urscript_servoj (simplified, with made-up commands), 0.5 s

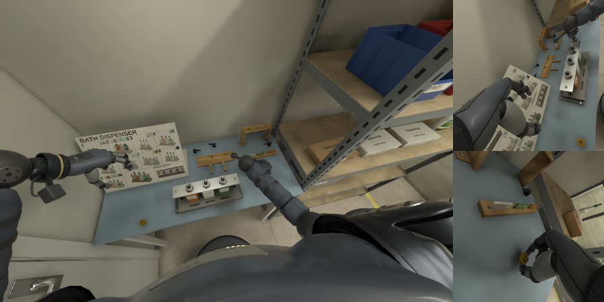R joints 7 14 -26 86 -24 -97 76, 433 -285 21, -24 -15 -96, 51 -86 0, 12, tips 15 27 124, 15 65 126, 7 44 66, -10 41 59, -22 40 53. L joints 6 49 7 129 71 -88 -12, 411 275 321, 0 0 -100, -71 71 0, 62, tips 15 -8 125, 24 -85 125, 6 -85 125, -10 -40 66, -21 -39 60. Torso joints 923. Base. Camera 121 -16 763, 56 -13 -82, -23 -97 0
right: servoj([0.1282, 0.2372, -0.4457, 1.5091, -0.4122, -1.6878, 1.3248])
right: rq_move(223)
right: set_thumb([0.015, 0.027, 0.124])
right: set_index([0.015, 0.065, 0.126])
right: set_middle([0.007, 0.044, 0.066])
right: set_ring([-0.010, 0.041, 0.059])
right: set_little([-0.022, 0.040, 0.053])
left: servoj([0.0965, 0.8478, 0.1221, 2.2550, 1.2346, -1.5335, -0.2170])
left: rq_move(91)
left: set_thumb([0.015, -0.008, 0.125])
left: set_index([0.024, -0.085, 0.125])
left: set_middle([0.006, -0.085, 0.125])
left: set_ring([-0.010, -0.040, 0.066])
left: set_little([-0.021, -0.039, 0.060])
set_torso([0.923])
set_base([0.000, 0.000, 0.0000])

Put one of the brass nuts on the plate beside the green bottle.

right: servoj([-0.1041, 0.3397, -0.3587, 1.7428, -0.3639, -1.3722, 1.5377])
right: rq_move(255)
right: set_thumb([0.015, 0.033, 0.123])
right: set_index([0.015, 0.058, 0.125])
right: set_middle([0.007, 0.044, 0.067])
right: set_ring([-0.010, 0.042, 0.060])
right: set_little([-0.022, 0.041, 0.055])
left: servoj([0.0948, 0.8478, 0.1233, 2.2552, 1.2343, -1.5329, -0.2180])
left: rq_move(92)
left: set_thumb([0.015, -0.009, 0.125])
left: set_index([0.024, -0.086, 0.125])
